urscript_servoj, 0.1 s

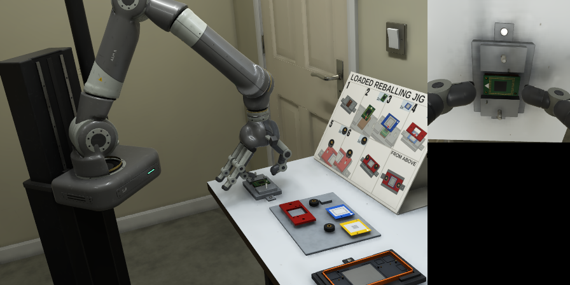R joints -56 23 -34 116 3 55 131, 479 209 49, -1 -1 -100, -69 -72 1, 48, tips 0 -36 157, 30 122 160, 0 35 160, -30 122 160. Torso joints 660. Base. Camera 1036 -916 644, -50 79 -35, 86 49 -13
servoj([-0.9782, 0.4024, -0.6004, 2.0181, 0.0497, 0.9576, 2.2846])
rq_move(175)
set_thumb([0.000, -0.036, 0.157])
set_index([0.030, 0.122, 0.160])
set_middle([0.000, 0.035, 0.160])
set_ring([-0.030, 0.122, 0.160])
set_torso([0.660])
set_base([0.000, 0.000, 0.0000])

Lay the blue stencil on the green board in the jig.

servoj([-0.9054, 0.4646, -0.5962, 1.9112, 0.0393, 1.0404, 2.2142])
set_index([0.030, 0.125, 0.156])
set_middle([0.000, 0.034, 0.160])
set_ring([-0.030, 0.125, 0.156])
